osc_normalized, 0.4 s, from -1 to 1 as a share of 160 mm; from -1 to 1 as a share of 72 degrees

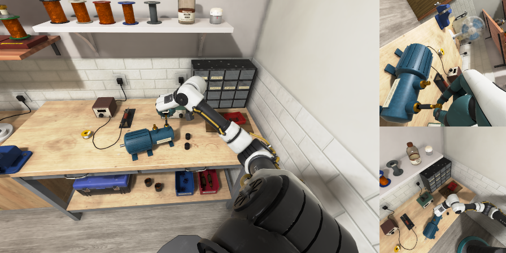R 530 -398 1006, 37 -23 -90, 64 76 7, 0, tips 16 34 124, 16 55 126, 6 45 63, -10 43 56, -22 42 51. Base. Head -46 42. Camera 64 -65 1465, 50 -53 -68, -72 -70 2

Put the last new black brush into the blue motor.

[0.014, 0.002, -0.036, -0.016, 0.008, 0.025, 1.00, 0.000, 0.000, 0.000, 0.000, 0.000, 0.000, 0.000, 0.000, 0.000, 0.000, 0.000, 0.000, 0.000, 0.000, 0.000, 0.000, 0.000, 0.000, 0.000, 0.000]
